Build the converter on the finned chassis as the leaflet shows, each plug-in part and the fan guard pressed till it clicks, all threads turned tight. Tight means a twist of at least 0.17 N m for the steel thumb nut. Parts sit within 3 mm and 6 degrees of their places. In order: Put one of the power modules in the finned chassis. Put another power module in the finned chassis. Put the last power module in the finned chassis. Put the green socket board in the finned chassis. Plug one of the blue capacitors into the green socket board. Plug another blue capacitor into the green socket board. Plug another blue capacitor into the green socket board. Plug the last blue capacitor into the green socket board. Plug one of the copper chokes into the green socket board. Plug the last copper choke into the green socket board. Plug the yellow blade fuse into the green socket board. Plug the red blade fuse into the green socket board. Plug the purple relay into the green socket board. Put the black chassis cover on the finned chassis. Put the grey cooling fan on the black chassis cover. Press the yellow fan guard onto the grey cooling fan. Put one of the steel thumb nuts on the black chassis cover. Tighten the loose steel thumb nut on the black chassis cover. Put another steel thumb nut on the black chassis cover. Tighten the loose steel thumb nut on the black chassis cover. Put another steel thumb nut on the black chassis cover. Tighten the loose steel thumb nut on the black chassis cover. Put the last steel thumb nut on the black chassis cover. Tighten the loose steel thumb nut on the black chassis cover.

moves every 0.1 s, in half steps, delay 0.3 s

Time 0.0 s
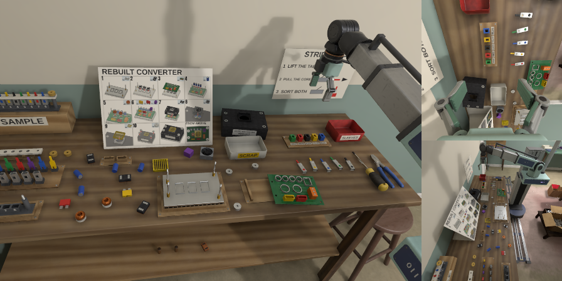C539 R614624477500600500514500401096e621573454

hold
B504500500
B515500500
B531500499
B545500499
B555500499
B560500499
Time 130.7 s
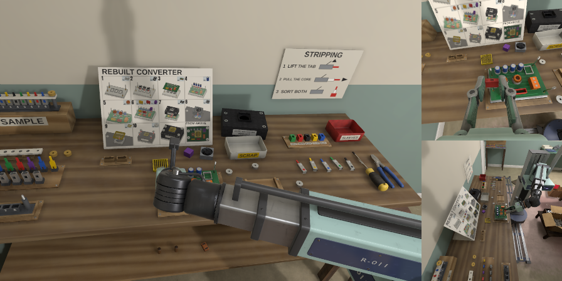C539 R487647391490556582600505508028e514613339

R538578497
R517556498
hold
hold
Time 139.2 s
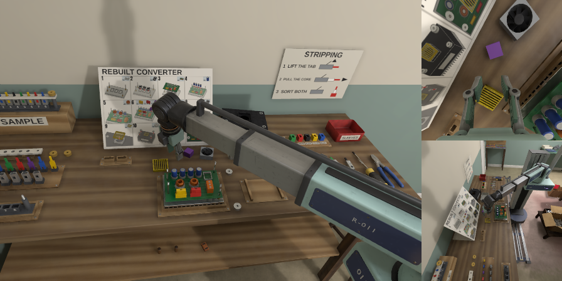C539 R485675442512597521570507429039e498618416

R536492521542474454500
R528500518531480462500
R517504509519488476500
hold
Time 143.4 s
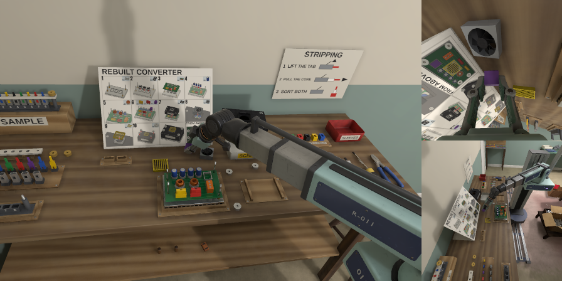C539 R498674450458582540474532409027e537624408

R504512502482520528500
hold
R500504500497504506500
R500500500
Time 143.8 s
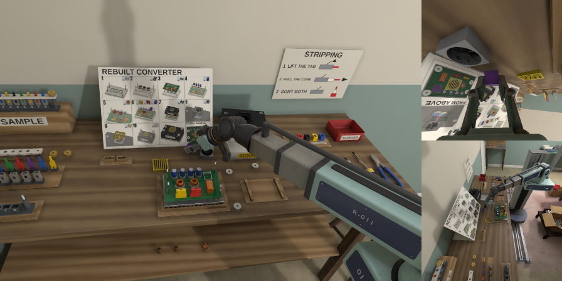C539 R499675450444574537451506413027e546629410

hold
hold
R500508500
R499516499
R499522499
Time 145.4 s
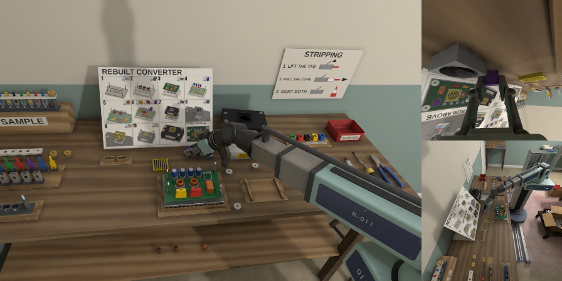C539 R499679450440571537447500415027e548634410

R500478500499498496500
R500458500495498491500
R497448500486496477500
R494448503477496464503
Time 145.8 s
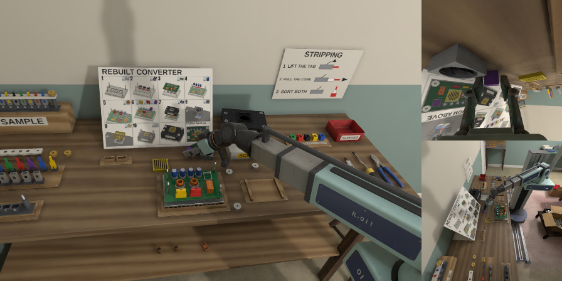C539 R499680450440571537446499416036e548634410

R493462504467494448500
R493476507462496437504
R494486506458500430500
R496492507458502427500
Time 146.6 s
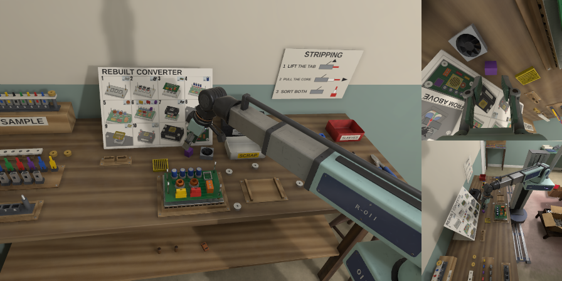C539 R498670451472595515449499414040e527614425

R500504500
hold
hold
hold
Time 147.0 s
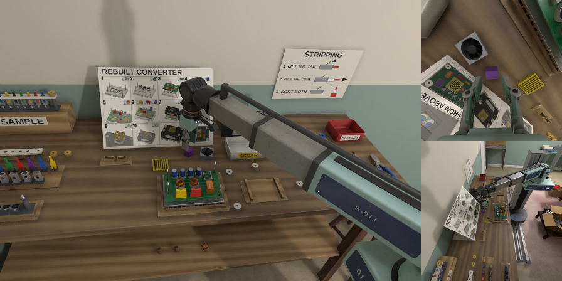C539 R497671451498600501447500415040e514613432

R500520500
R500538500
R501552501499502499500
R501550501
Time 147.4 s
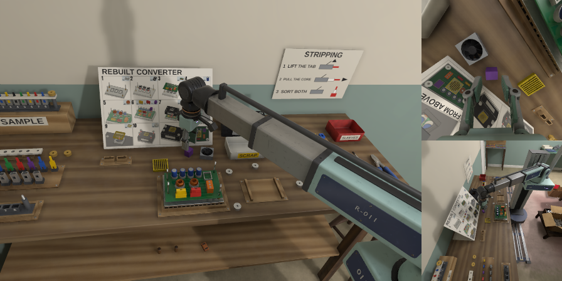C539 R497671451500600500447500415040e514614433

R500536500
R500520500500500500500
hold
hold
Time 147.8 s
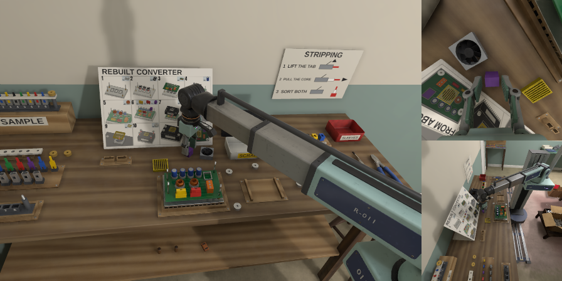C539 R497678452500600500446500416040e514619433

hold
R500500500500500500460
hold
hold
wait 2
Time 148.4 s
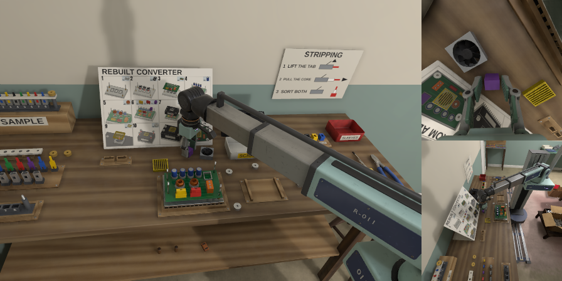C539 R497680452500600500446500416040e514621433

hold
hold
hold
R506484483500492500500
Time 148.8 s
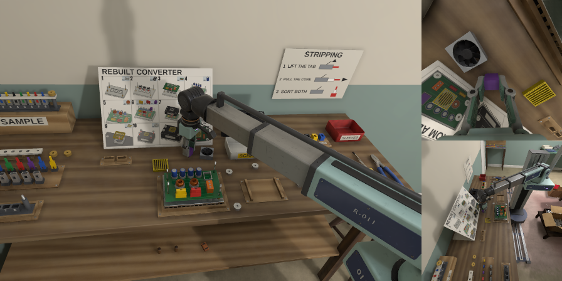C539 R497680452500600500446500416027e514621433

R516466465500482500500
R527442438500468500500
R536424419500458500500
R542412405500450500500
R545404399500448500500
R546404398500446500500
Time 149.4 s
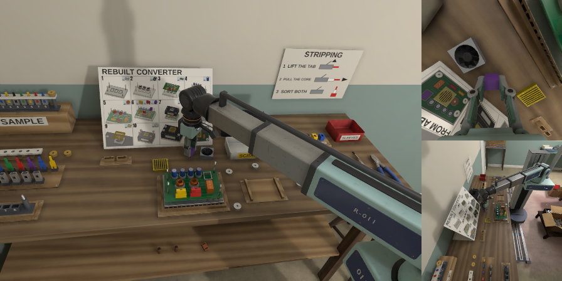C539 R499676447500600500453500412027e516618429

R546406398500446500500
R548414396499444499500
R545434399499446499500
R534492420499456499500
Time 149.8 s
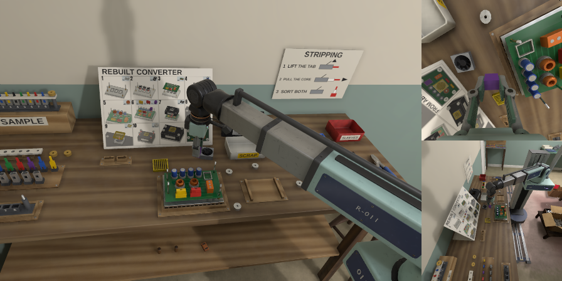C539 R505662432500600500478500402027e523605414

R522550448499472499500
R512584475500484500500
R503582489500494500500
R502554496
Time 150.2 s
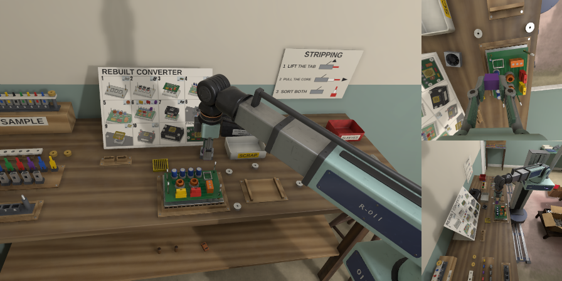C539 R512651417501600500507500400027e530596400

hold
hold
hold
hold
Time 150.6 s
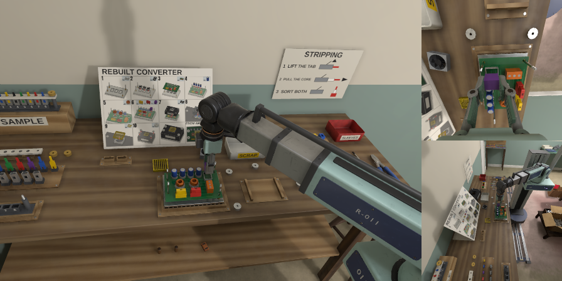C539 R514663413501600500514500401027e532606396

R501510499
R501518499
R501522499
R500520500
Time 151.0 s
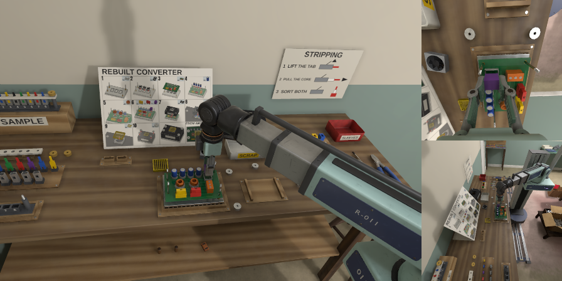C539 R514664414501600500513500401027e532607396

R500516500
R500512500
R500512500
R500512500
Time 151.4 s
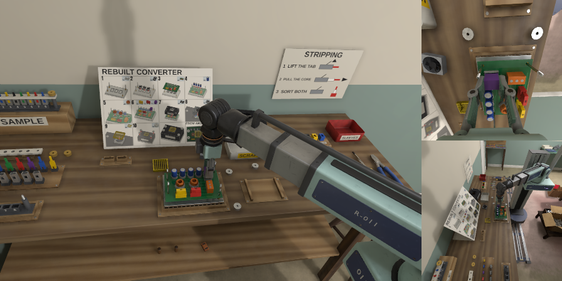C539 R514667413501600500513500401027e532610396

R500516500
R500516500
R500518500
R500520500
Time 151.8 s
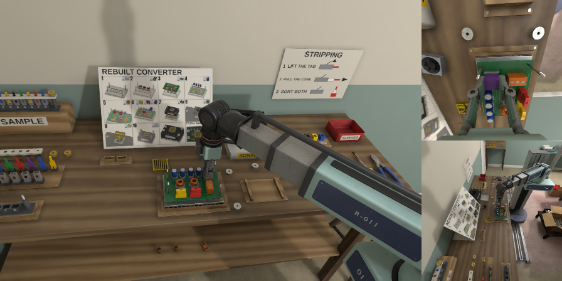C539 R514668413500600500513500401027e532611396

hold
hold
hold
R500508500
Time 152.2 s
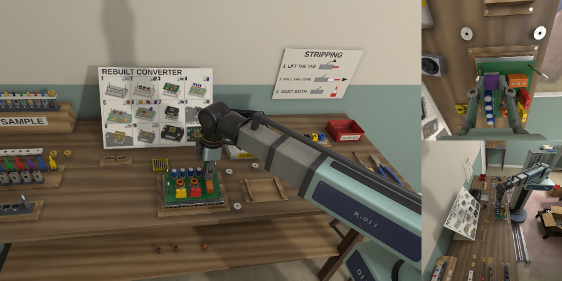C539 R514669413500600500513500401027e532612396

R500502500
R500496500
R500490500
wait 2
R500494500
hold
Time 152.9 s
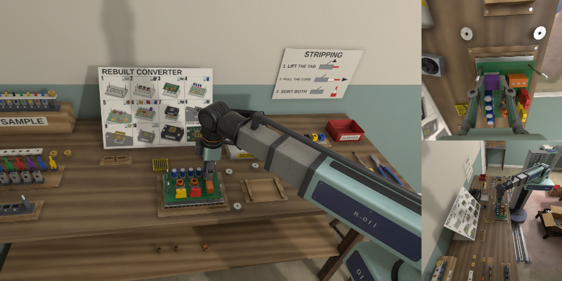C539 R514669413501600500513500401027e532611396

R500498500499500501500
hold
hold
R500504500
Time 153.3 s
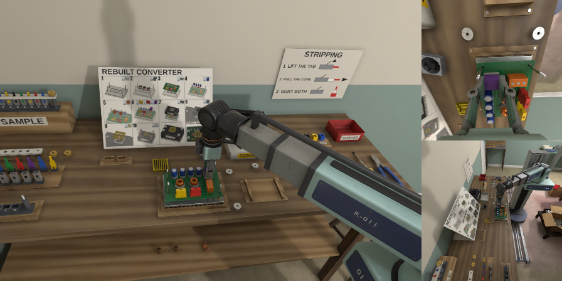C539 R514668413501600500513500401027e532611396

R500508500500500500510
R500508500500500500506
R500506500
hold
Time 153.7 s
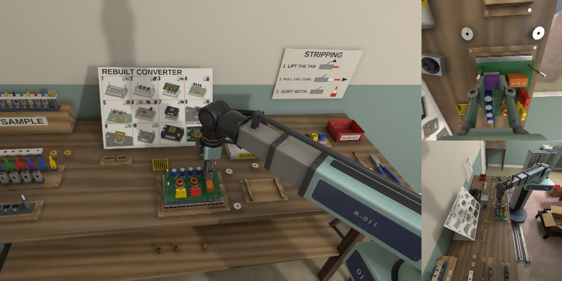C539 R514668413501600500513500401027e532611396

R500498500
R500482500
R500460500
R500434500
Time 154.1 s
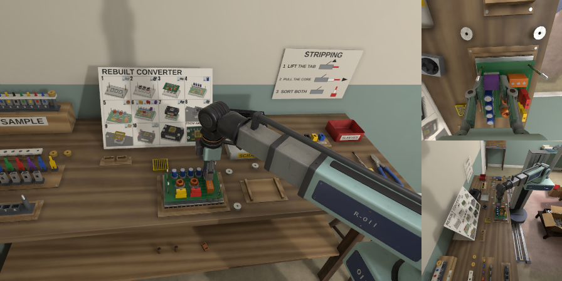C539 R514669413500600500513500401033e532612396

R500416500
R500418500
R500430500
R501456499
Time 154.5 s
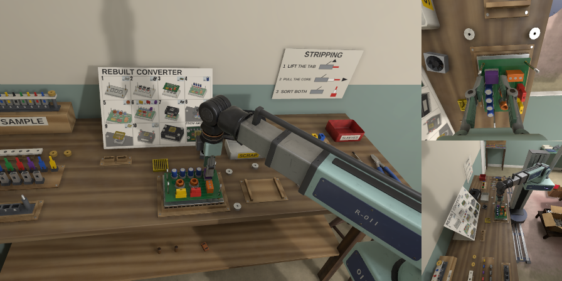C539 R514662413500600500513500401033e532608396

hold
hold
R500498500
hold
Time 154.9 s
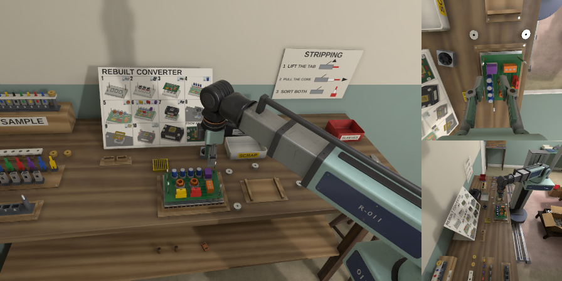C539 R514652413500600500513500401033e532598396

hold
B496500500
B485500500
B469500500
B454500499
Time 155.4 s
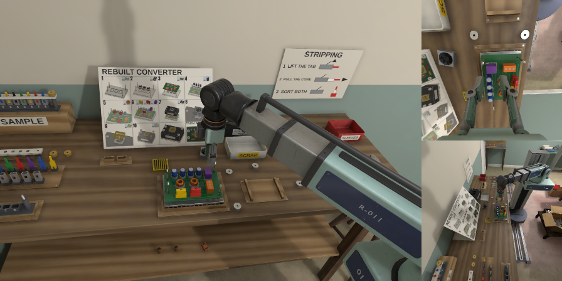C539 R514652413501600500513500401033e532597396

B445500499
B442500499
B446499499
B456499499
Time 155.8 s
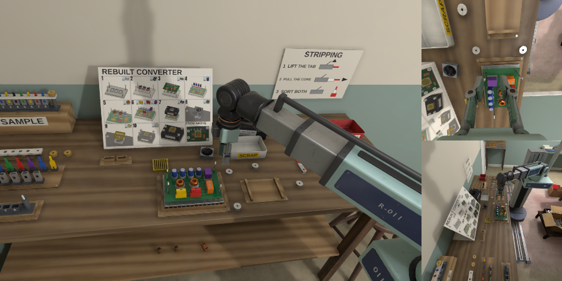C539 R528652415501600500513500401033e543597398

B470500500
B487501500
hold
hold
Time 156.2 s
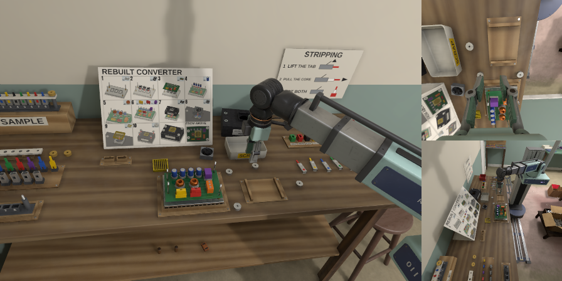C539 R550651419500600500513500401033e566597402

hold
hold
hold
hold
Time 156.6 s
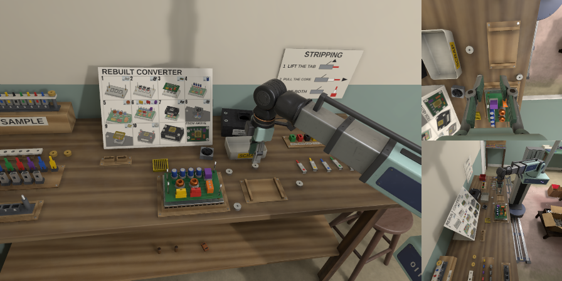C539 R551652419500600500513500401033e569597402

hold
R501502524500516500500
R503504552500534500506
R505506589500558500500
R506508616500574500511
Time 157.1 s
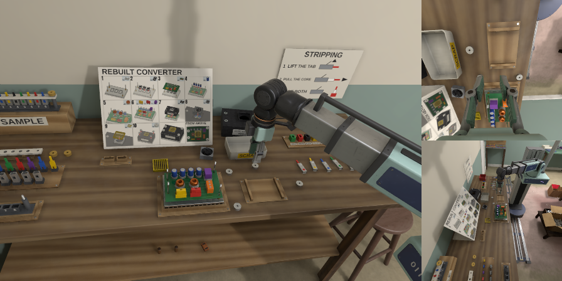C539 R551652419501600500513500401033e569597402

R506510630500586500500
R507510640500590500507
R507512643501592499500
R508512644503592500507
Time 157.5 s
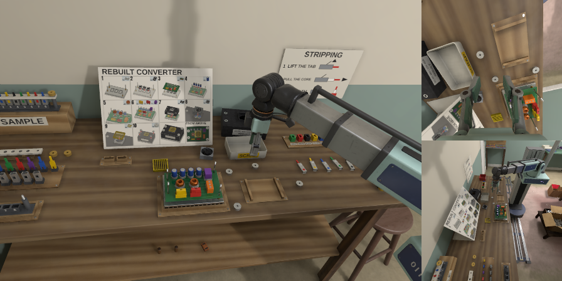C539 R552652432500600500483500401046e569598412

R507512646503592500500
R507512646501592501507
R507512649500592500500
R507512649500592500500
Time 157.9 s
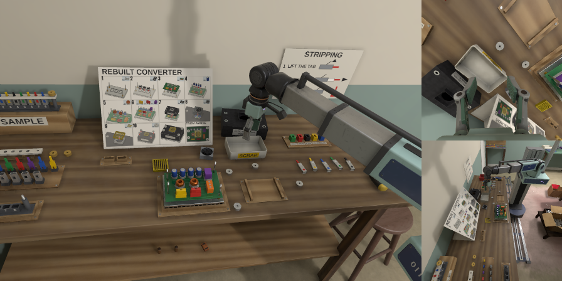C539 R553654451500600499443500418061e568599432

R507512649501590499500
R507514643501588499500
R506518622501574499500
R505522592501556501500
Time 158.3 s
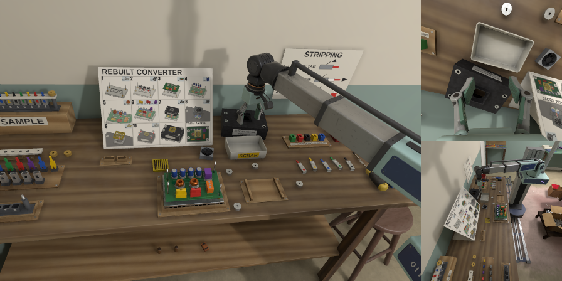C539 R554656477500600499408500461068e568600454

R503518555501534501500
hold
hold
hold
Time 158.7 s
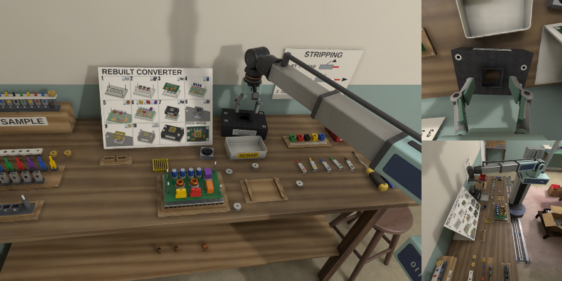C539 R555659496500600500400500499068e567602473

hold
R501520499
R501538499
R501552499
R500550500
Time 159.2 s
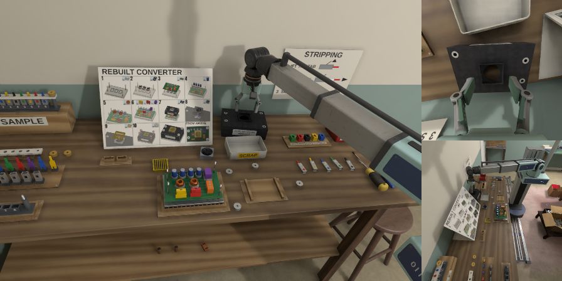C539 R555660498500600500400500503068e568604476

R500534500
hold
hold
hold
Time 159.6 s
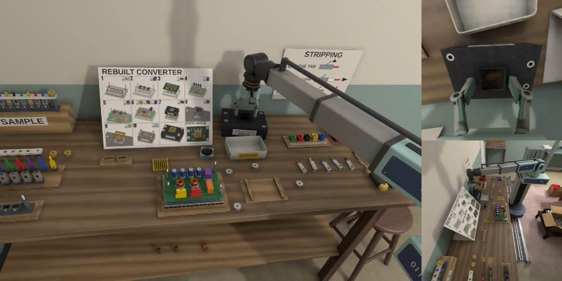C539 R555665498500600500400500503068e568609476

R500502500500500500460
R500502500500500500460
R500500500500500500460
R500500500500500500460
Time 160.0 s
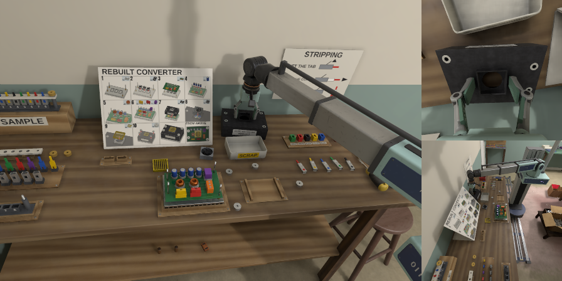C539 R555669498500600500400500503068e568611476

R500500500500500500490
R500500500500500500490
R500500500500500500490
hold
